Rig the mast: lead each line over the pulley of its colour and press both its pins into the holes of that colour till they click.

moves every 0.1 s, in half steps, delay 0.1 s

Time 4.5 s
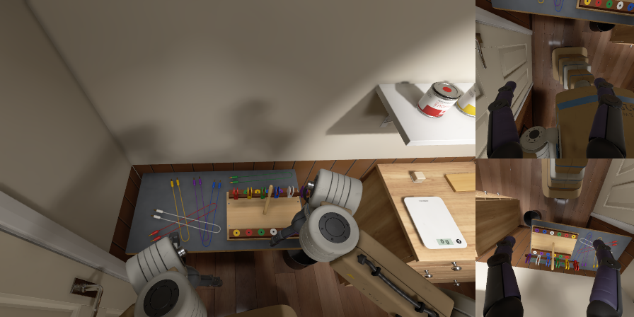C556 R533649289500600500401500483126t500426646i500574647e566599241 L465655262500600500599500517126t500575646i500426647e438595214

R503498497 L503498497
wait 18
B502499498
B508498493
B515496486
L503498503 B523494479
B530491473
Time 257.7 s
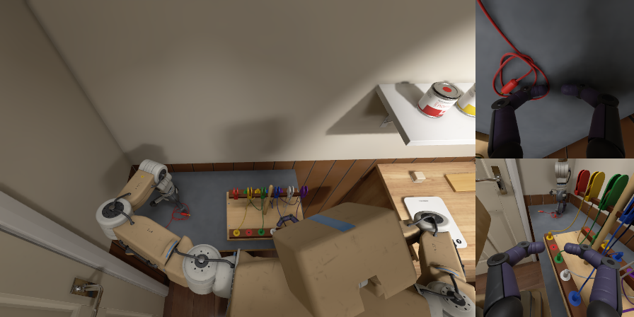C556 R528715316409529529530500595028t500477630i500522631e649691307 L427756359507600506433500574017t500517629i500483629e409667307

Lt500498501i500504501
Lt500497501i500504501
Lt500497501i500504501
Lt500497501i500504501
Lt500497501i500504501
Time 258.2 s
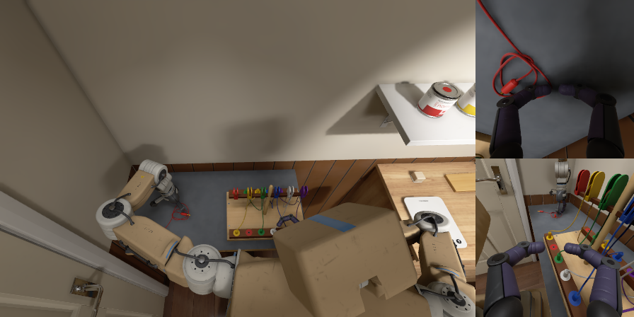C556 R528715316409529529530500595028t500477630i500522631e649691307 L427755360507600506433500574007t500513629i500489630e409667307

Lt500497501i500504501
Lt500497501i500504501
Lt500497501i500504501
L501498496t500497501i500504501
L501482496t500497501i500499501
L501462496t500496500i500498500
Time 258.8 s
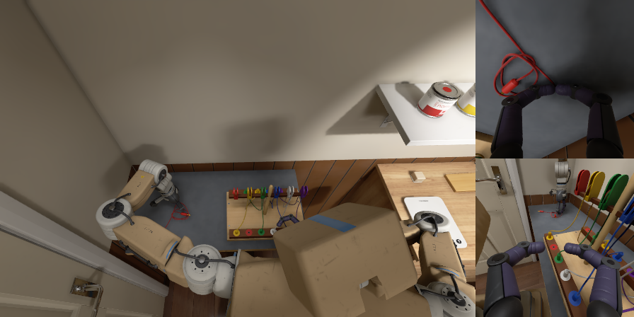C556 R528715316409529529530500595028t500477630i500522631e649691307 L427755359507600506433500574000t500508630i500494631e409667307

L503442499503500499500t500495499
L506432502505498498500t500495499
L509430506509496493500t500496500
L509432510511496487500t500500499i500503498
L510432513513494484500t500498498i500507497
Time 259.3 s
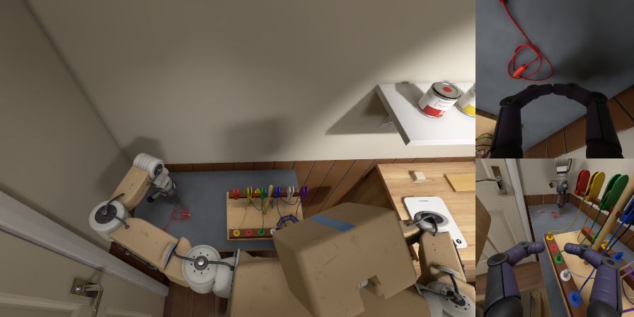C556 R528715316409529529530500595028t500477630i500522631e649691307 L428741361510599511432499573000t500503631i500490631e406663302

L512432513515494484500t500498497
L512432513515494484500t500499499i500504498
L512432513515494484500
L512432513516494482500t500498499
L512434513516494482500t500499499
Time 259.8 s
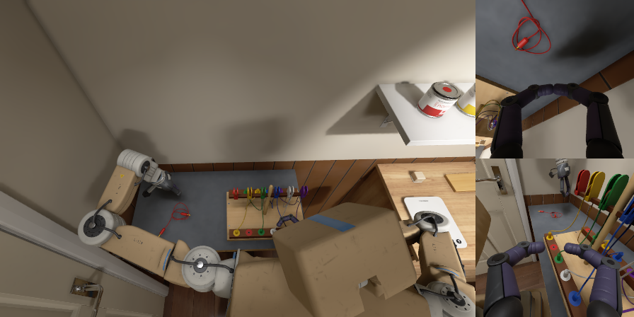C556 R528715316409529529530500595028t500477630i500522631e649691307 L431723365523594525428499569000t500505630i500492631e404661296

L510434513515494484500
L512434513515494484500
L513434511513494484500
L513432511514496482500i500502499
L512434513514496482500
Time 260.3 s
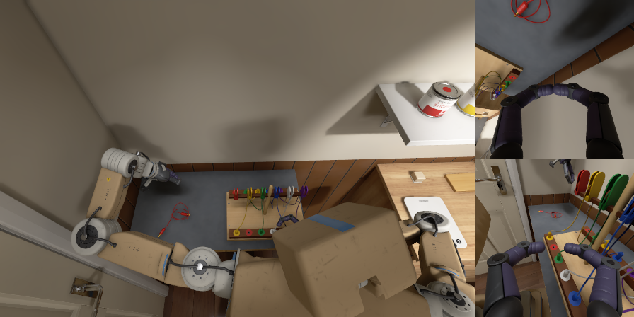C556 R528715316409529529530500595028t500477630i500522631e649691307 L434707369534586538424502565000t500505630i500492630e403660292

L510436513514496482500
L509448510511496487500
L508460507508496490500
L506478502
L504488500503500497500
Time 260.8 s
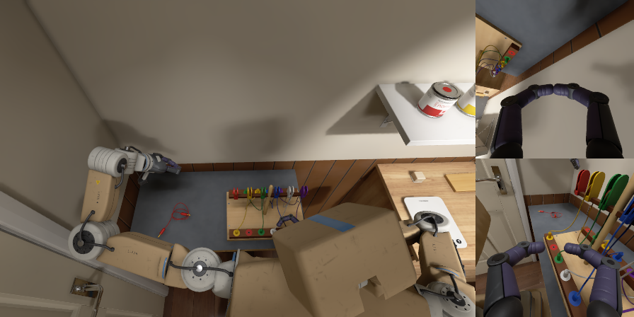C556 R528715316409529529530500595028t500477630i500522631e649691307 L436694373543577547422505563000t500505630i500492630e403659291

hold
L501498496500500500500
Lt500499499
hold
L501500496
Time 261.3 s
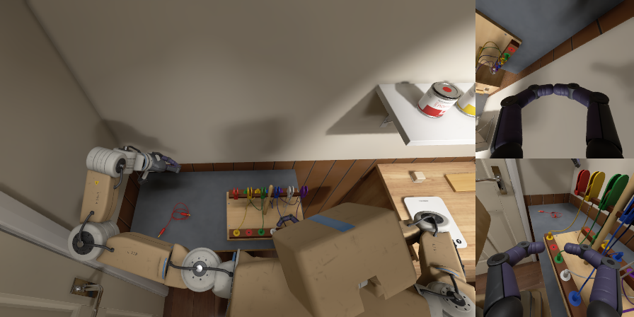C556 R528715316409529529530500595028t500477630i500522631e649691307 L436694373543577547423505563000t500505630i500492630e402659291

L500514494496502505500t500503500i500498499
L498530488494502510500t500512501i500491500
L495548485490504515500t500516500i500486500
L490560481487506516500t500513500
L490568481484506518500
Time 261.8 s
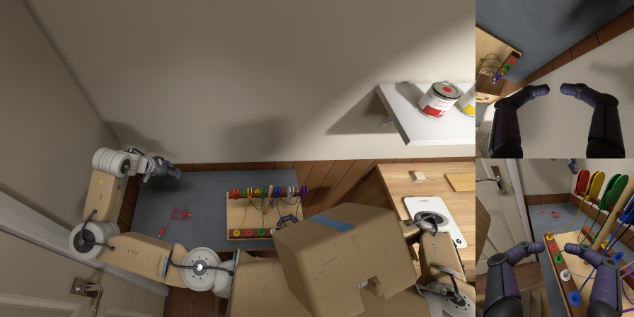C556 R528715316409529529530500595028t500477630i500522631e649691307 L434704370537584540424503565023t500521630i500480630e403660292

L490568481484506519500
L491568479483506521500
L491568479484506519500t500499500i500501500
L491570479484506519500t500499500i500501500
L491568479484508519500
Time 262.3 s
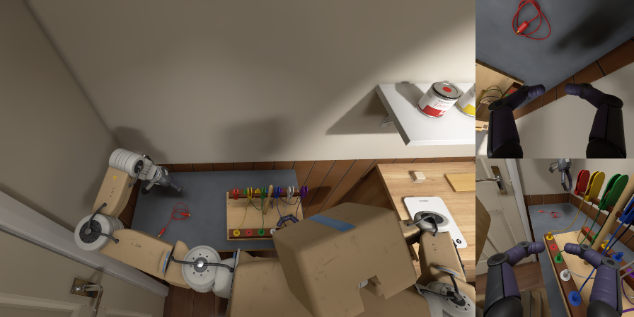C556 R528715316409529529530500595028t500477630i500522631e649691307 L431725365523594524428500570027t500522630i500479630e404661296

Re497498501 L491570479484508519500e511502528
L490568481484506518500
L490564481484506518500
L492560482485506516500
L495546485489506513500
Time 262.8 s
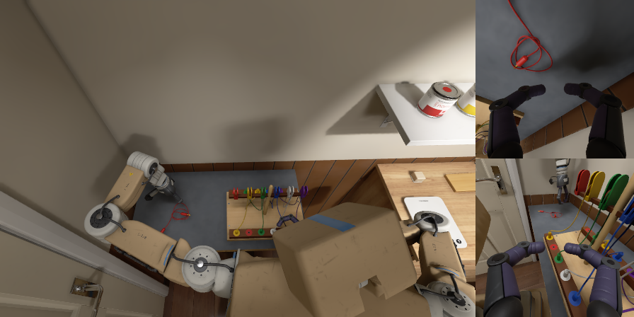C556 R528715316409530529530500595028t500477630i500522631e649691307 L428741361511599510432500574027t500522630i500479630e407663304

L496532488492504510500
L498514493
L500502496499500502500
hold
hold
L503496499
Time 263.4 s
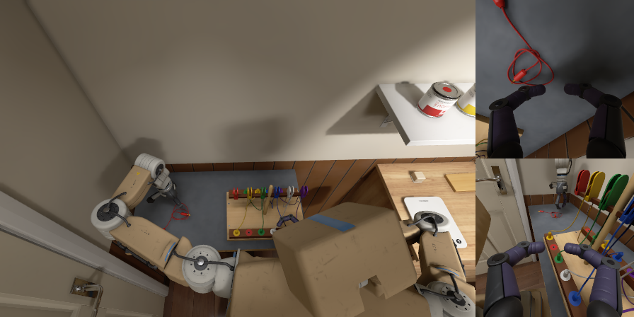C556 R528715316409529529530500595028t500477630i500522631e649691307 L427746359507600506434500575027t500522630i500479630e408664306

hold
L503496499
L502496501
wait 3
L501510496
L501524496
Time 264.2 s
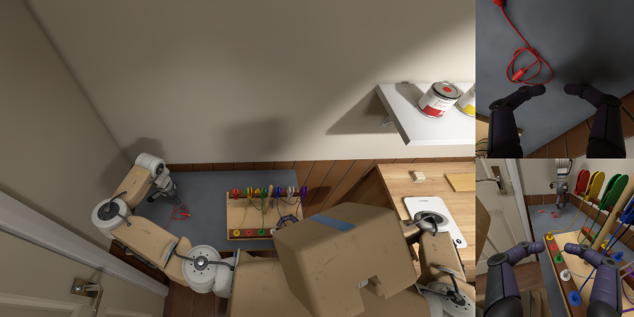C556 R528715316409529529530500595028t500477630i500522631e649691307 L427746360507600506434500575027t500522630i500479630e408665306

L502532494
L501532496
L501530496
L501524496
L500512496
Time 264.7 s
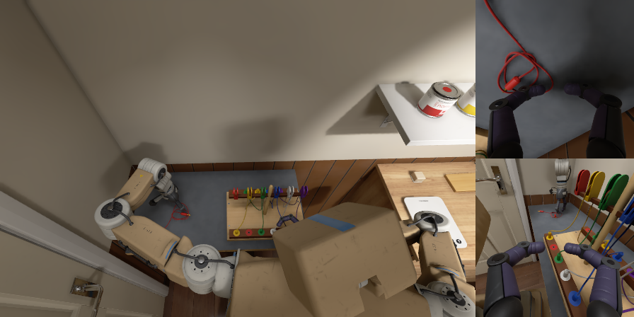C556 R528715316409529529530500595028t500477630i500522631e649691307 L427755359507600506434500575027t500522630i500479630e409667307

L500502496
L500502496
Li500500501
Lt500496501i500504501
hold
Li500504501
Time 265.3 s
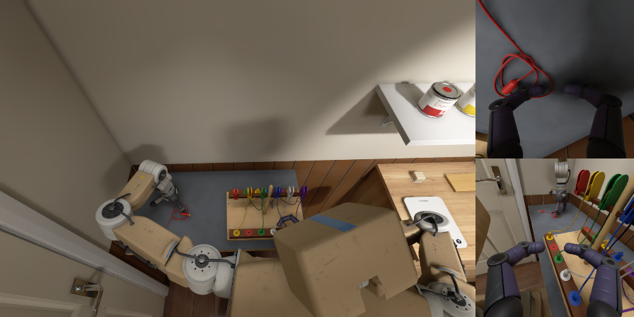C556 R528715316409529529530500595028t500477630i500522631e649691307 L427755359507600506434500575023t500520629i500480630e409667307

Lt500497501i500504501
Li500504501
Li500504501
Lt500497501i500504501
Li500504501
